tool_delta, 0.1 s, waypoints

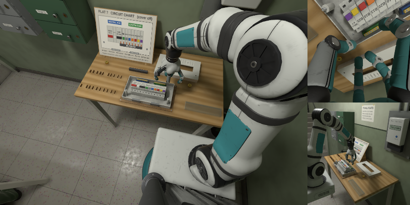R 85 604 462, -1 100 3, 16 -3 99, 25, tips 0 -21 146, 62 -20 146, 12 17 146, -12 16 147, -62 -20 146. Base. Camera 760, 0 90 44, 100 0 0

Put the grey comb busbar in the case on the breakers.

R496514514499500500501t500499500i500500500m499501500r501500500l500500500 B500500500
